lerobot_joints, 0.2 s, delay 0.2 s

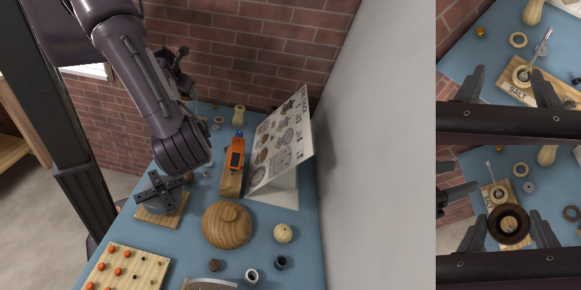R joints 18 45 -80 135 11 -69 42, 315 4 235, 51 35 -79, 57 -82 0, 54. L joints -39 32 -28 126 22 -32 12, 354 147 158, 73 -15 -67, -20 -98 0, 60. Torso joints 946. Base. Camera 50 -714 680, 37 64 -67, 89 -44 8
{"right_j1.pos": 18.2, "right_j2.pos": 44.9, "right_j3.pos": -79.5, "right_j4.pos": 135.3, "right_j5.pos": 10.8, "right_j6.pos": -68.5, "right_j7.pos": 41.8, "right_grip.pos": 49, "left_j1.pos": -38.7, "left_j2.pos": 32.4, "left_j3.pos": -28.1, "left_j4.pos": 125.9, "left_j5.pos": 22.4, "left_j6.pos": -32.5, "left_j7.pos": 12.0, "left_grip.pos": 54, "t1.pos": 945.8, "forward.pos": 0.0, "left.pos": 0.0, "turn_left.pos": 0.0}

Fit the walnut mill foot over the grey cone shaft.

{"right_j1.pos": 21.4, "right_j2.pos": 45.3, "right_j3.pos": -85.4, "right_j4.pos": 132.8, "right_j5.pos": 16.6, "right_j6.pos": -65.4, "right_j7.pos": 40.3, "right_grip.pos": 44, "left_j1.pos": -38.6, "left_j2.pos": 32.4, "left_j3.pos": -28.1, "left_j4.pos": 125.8, "left_j5.pos": 22.4, "left_j6.pos": -32.5, "left_j7.pos": 12.0, "left_grip.pos": 54, "t1.pos": 945.9, "forward.pos": 0.1, "left.pos": -0.1, "turn_left.pos": 0.0}
